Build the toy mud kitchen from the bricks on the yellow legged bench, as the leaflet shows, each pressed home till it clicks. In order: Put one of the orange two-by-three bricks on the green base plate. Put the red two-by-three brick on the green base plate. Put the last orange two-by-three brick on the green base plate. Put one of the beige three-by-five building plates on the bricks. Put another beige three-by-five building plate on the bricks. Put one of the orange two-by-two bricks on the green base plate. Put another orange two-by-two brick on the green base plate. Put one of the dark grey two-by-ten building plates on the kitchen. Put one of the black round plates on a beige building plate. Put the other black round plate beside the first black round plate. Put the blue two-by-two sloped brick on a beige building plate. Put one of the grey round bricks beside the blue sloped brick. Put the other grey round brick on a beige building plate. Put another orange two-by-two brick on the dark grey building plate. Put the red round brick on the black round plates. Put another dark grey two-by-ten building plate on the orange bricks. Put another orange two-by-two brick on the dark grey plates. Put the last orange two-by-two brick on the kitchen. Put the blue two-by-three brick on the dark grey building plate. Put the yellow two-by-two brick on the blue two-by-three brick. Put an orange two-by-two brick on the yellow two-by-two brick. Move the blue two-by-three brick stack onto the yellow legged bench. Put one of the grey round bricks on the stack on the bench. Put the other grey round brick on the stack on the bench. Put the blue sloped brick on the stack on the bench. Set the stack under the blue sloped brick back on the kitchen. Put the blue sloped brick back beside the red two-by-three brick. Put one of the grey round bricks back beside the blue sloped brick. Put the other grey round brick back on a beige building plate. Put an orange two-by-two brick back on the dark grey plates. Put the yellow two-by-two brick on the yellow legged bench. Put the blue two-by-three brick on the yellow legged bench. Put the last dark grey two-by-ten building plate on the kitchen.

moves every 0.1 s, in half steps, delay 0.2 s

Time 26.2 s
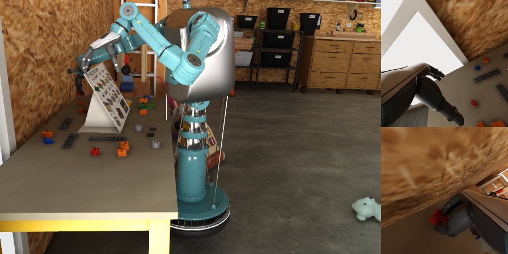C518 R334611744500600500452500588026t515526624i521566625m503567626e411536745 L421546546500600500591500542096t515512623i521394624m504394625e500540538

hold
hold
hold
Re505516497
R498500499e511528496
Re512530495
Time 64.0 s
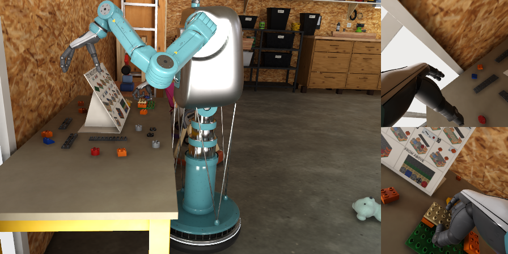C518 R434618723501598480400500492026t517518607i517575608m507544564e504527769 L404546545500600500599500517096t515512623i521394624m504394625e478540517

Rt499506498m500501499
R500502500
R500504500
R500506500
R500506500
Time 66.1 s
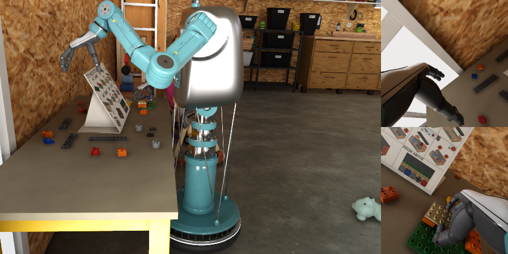C518 R434619723501598480400499495026t516520606i517577608m507545563e506529768 L404546545500600500599500517096t515512623i521394624m504394625e478540517

R500492500
R500494500
R500496500
hold
R500498500
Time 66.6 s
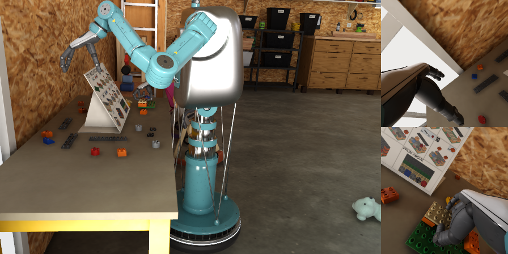C518 R435618723501598480400500495026t516520606i517577608m507545563e506528768 L404546545500600500599500517096t515512623i521394624m504394625e478540517

hold
Rt501504499
hold
R498500499502502501500
R498500499505502502500
R498500499507502503500
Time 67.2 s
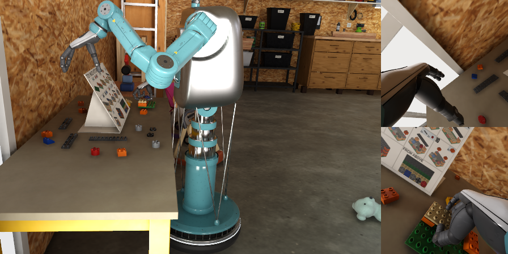C518 R434618723501598480400500495027t516519607i517576608m507545563e506528768 L404546545500600500599500517096t515512623i521394624m504394625e478540517

R498500499
R498500499504500502500
R500502500
hold
R500500500
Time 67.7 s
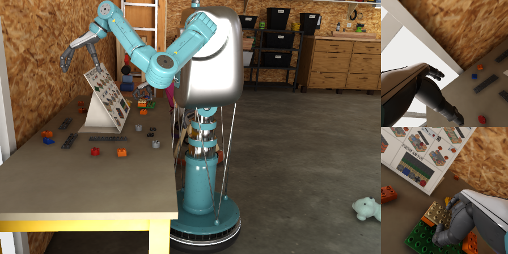C518 R434618723499599485400498496027t517519607i517576608m507545563e508530767 L404546545500600500599500517096t515512623i521394624m504394625e478540517

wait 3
R500502500
R500504500
R500506500
R500506500
R500506500
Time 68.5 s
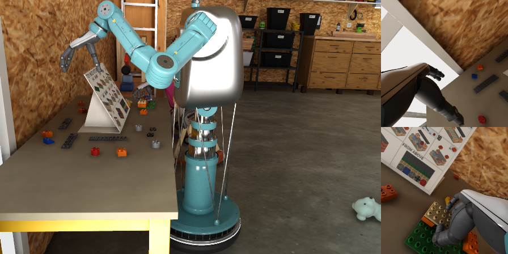C518 R434619723499599485400498496027t517519607i517576608m507545563e508531767 L404546545500600500599500517096t515512623i521394624m504394625e478540517

R500504500
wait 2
R500502500t500502499i500497499
R500500500t500501500i500500501
R500498500t499499500i500501500
R500498500503500499500t499498501i500502500
R501492498509500500500t500497501i500503500
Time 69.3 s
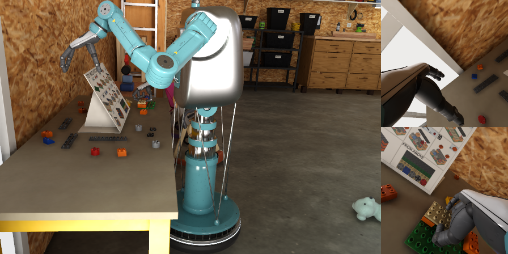C518 R434619723499599485400498496027t517519606i516576608m507545563e508532767 L404546545500600500599500517096t515512623i521394624m504394625e478540517

R500486496516500498500t501503500i500496500m499498512e492496503
R501486492519500497500t502509499i501490500
R500488489519500497500t501513499i501489500
R500494491513500499500i502488500
Ri500495500
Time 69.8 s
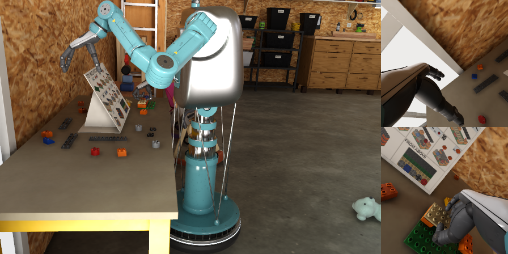C518 R434616723500600496400500496020t517523607i517571608m506543573e507531767 L404546545500600500599500517096t515512623i521394624m504394625e478540517

Ri500495500
R500502500t500504500i500496500
Rt500498499i501494498m500500499
Rt500498500i500498499m500501500
Rt500502500
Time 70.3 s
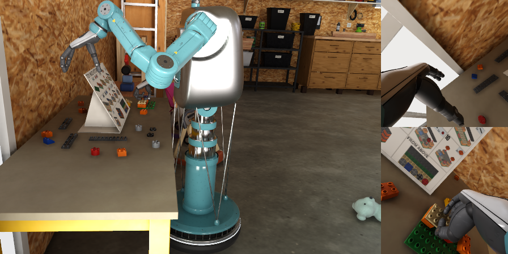C518 R434616722500600500400500496005t517532606i518562608m506543574e507534766 L404546545500600500599500517096t515512623i521394624m504394625e478540517

R500502500t501505498i501495498m500500499
Rt500501500i500500501m500500501
R500502500t500501500i500499500m500500501
Rt500500501i499503501m500500501
R500502500
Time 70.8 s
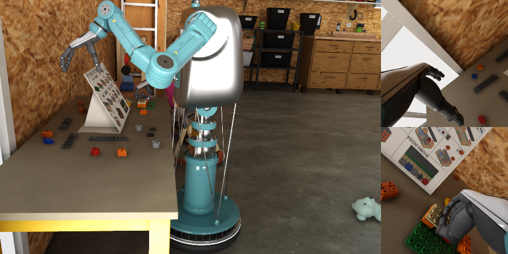C518 R434616722500600500400500496003t518533605i519558607m506543574e507534766 L404546545500600500599500517096t515512623i521394624m504394625e478540517

R500504500
R500506500
R500510500
R500512500
R502518501
R502526501i500500501
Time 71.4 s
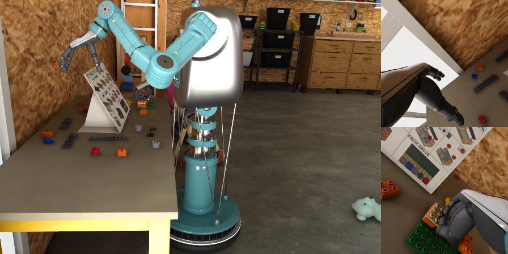C518 R434618722500600500400500496003t518534606i518560607m506544574e507535766 L404546545500600500599500517096t515512623i521394624m504394625e478540517

R502532501t500499502
R504532502
R505530502i499502503
Rt500498504i499503504
Rt501497505
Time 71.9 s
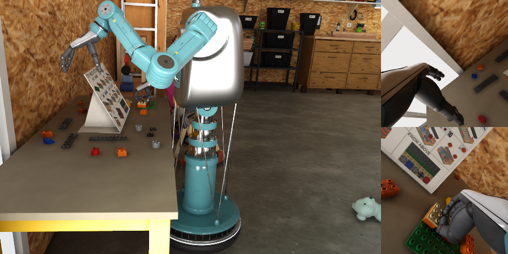C518 R433619722499600500400499496001t517535604i519558605m506543574e508537765 L405546545500600500599500517096t515512623i521394624m504394625e478540517

Rt500497505i499505506
R508526501t500494505i498509506
R508514501t500492505i498510506
R508500501t500491505i498511506
R505480502t499490505i498512507
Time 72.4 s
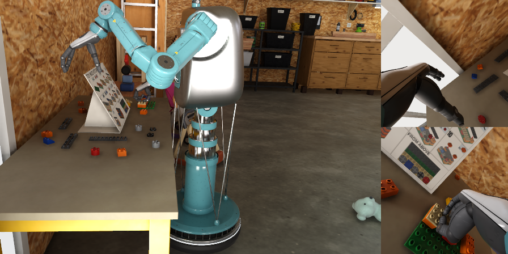C518 R433619722499600500400499496000t518536605i519557605m506543574e507537765 L405546545500600500599500517096t515512623i521394624m504394625e478540517

R505464502t499491503
R500456500t500498499i500501500
R501458498t500503497i501495496e484454517
R501474498t500505497i501494496
hold
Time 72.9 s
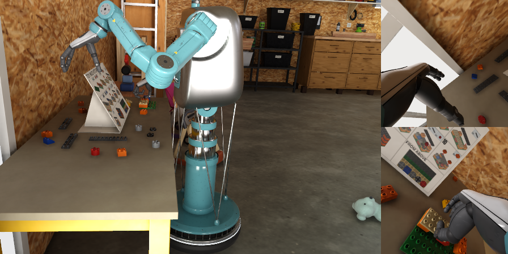C518 R434612722500600500400500496014t517527609i517568611m506543574e506531768 L404546545500600500599500517096t515512623i521394624m504394625e478540517

hold
Rt500501499
R497500503
R484500510500494500500
R468498523500486500500t500496500i500503499
R449498536500476500500t499491501i499508500
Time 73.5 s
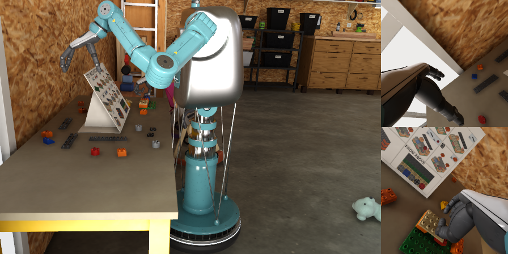C518 R434609722500600500400500496007t517532606i518563608m506543574e504527769 L404546545500600500599500517096t515512623i521394624m504394625e478540517

R436496546499470497500t498486502i498513500
R434494549501472498500t497487505i497515505
R442492546500476500500t498489505
R449496541499476502500
R451496541499476502500i500502501
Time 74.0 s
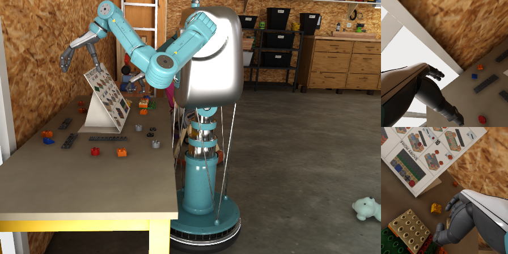C518 R421609732501600500403501476026t516519608i516576609m506543574e491516771 L404546545500600500599500517096t515512623i521394624m504394625e478540517

R451496540500476500500t500498500
R451496540500476500500
R459506543500474500500
R471520550500470500500
R485534544499472502500
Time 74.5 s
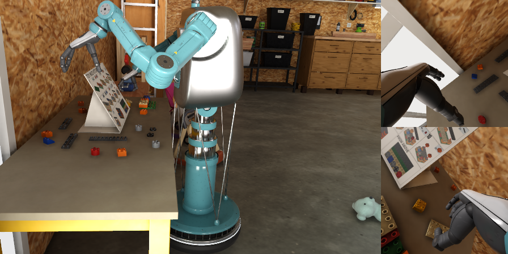C518 R408607743501600500410501456036t515512612i515582613m506543574e488523769 L404546545500600500599500517096t515512623i521394624m504394625e478540517

R495540522499480502500
R500532504502490501500
R500514500
R500504500
hold
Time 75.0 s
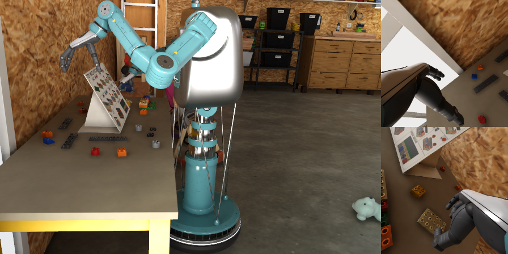C518 R403615751500600499420500439036t515512612i515582613m506543574e485537764 L404546545500600500599500517096t515512623i521394624m504394625e478540517

hold
R502512501
R502526501
R502538501
R500542500
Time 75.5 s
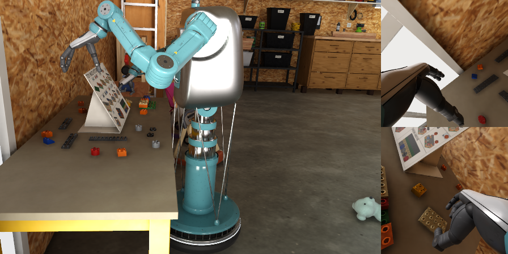C518 R404617751500600500421500439036t515512612i515582613m506543574e485538763 L404546545500600500599500517096t515512623i521394624m504394625e478540517

R500534500
R500524500
R500516500
R500510500
hold
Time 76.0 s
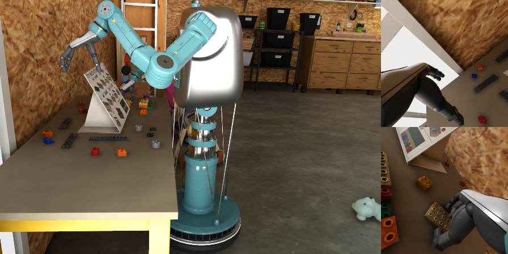C518 R404626751500600500421500439036t515512612i515582613m506543574e483544759 L404546545500600500599500517096t515512623i521394624m504394625e478540517

Rt501504496i501497496
R502506501t501506495i501495495
R500506500
R500502500t501504498i501496498
R500502500t501505500i501495500
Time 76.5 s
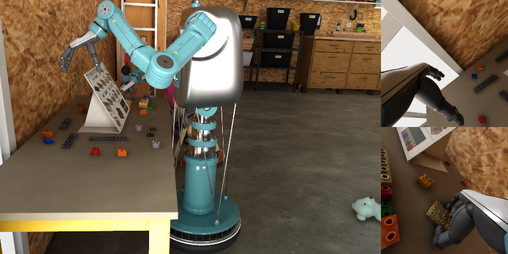C518 R404627751500600500421500439029t516516608i516578608m506543574e483545759 L404546545500600500599500517096t515512623i521394624m504394625e478540517

Rt500501500i500499500
R500504500t500503499i500498499m500500499
Rt500504499i500497499m500500497
Ri500496499
Rm500500497
Rm500500497
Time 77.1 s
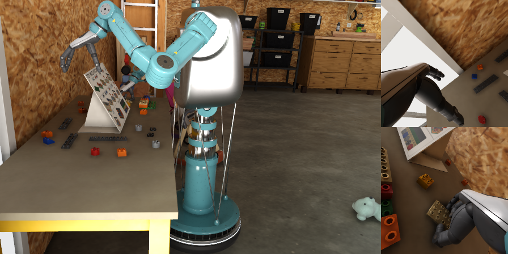C518 R404627751500600500421500439026t516518606i516576607m506544572e483546758 L404546545500600500599500517096t515512623i521394624m504394625e478540517

Rm500500497
hold
R500496500t500505499i501495499m500500497
R500488500
R500482500m500500497
R500480500
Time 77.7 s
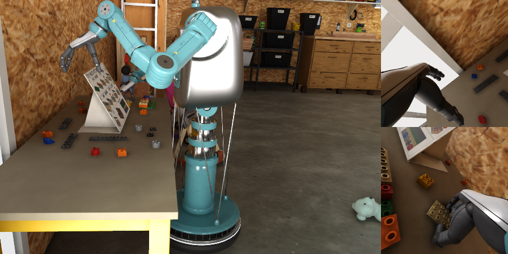C518 R404627751500600500421500439026t516518607i516576607m506544568e483546759 L404546545500600500599500517096t515512623i521394624m504394625e478540517

R500470500t500505499m500500497
R500458500
R500454500
R500460500m500501499
R500476500
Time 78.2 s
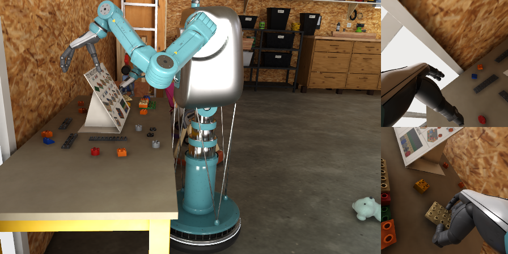C518 R404620751500600500421500439026t516519607i517576607m506544564e485540762 L404546545500600500599500517096t515512623i521394624m504394625e478540517

hold
R500500500
hold
hold
Re504514495
R498500499e510530487
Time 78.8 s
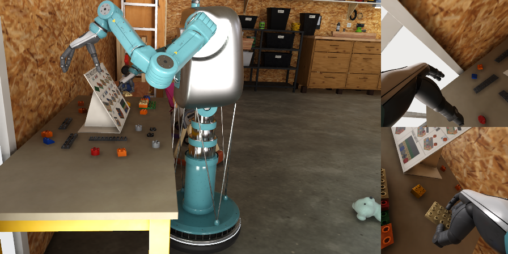C518 R404614751500600500421500439026t516519607i517576607m506545563e486536764 L404546545500600500599500517096t515512623i521394624m504394625e478540517

R500500500e513540482
Re513544480
Re511546474
Re509548471
Re504548467
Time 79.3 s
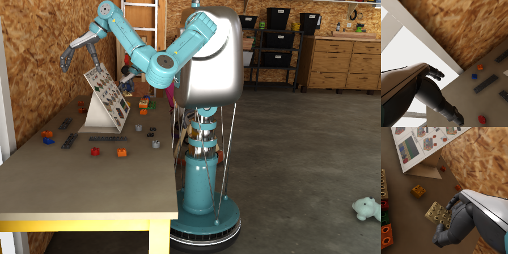C518 R404614751500600500421500439026t516519607i517576607m506545563e488544761 L404546545500600500599500517096t515512623i521394624m504394625e478540517

Re502546466
hold
hold
hold
R510490498498508499500
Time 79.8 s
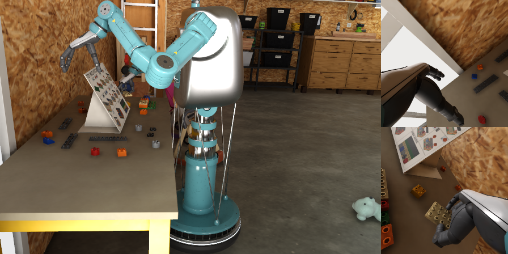C518 R404614751500600500420500439026t516519607i517576607m506545563e489555753 L404546545500600500599500517096t515512623i521394624m504394625e478540517

R525480494496520498500
R550480487495532498500e572500506
R569488483491542496500
R584496479489548495500
R589500478489550495500
